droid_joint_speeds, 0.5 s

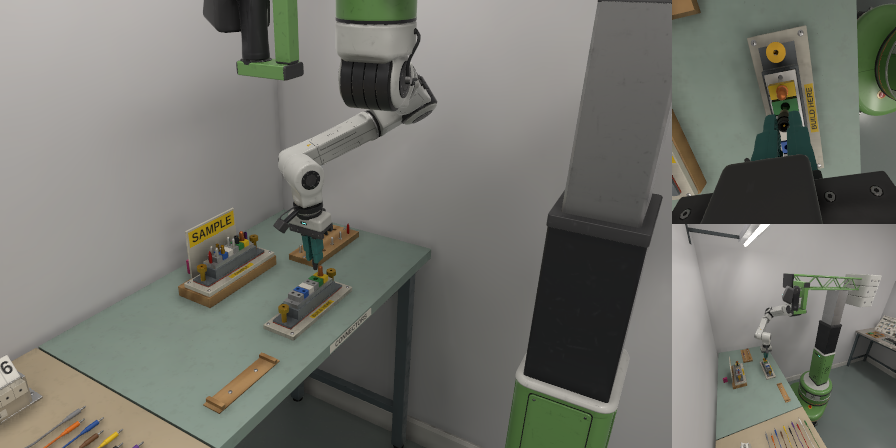R joints 82 75 -129 128 -132 79 -29, 539 -98 937, 0 -14 -99, -100 3 0, 12. Torso joints 606. Base. Camera -170 939 1614, 48 -77 -43, -85 -53 -1

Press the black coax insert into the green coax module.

[-0.01, -0.04, -0.05, -0.06, -0.06, -0.04, -0.01, 1.00, 0.000, 0.000, 0.000, 0.000]
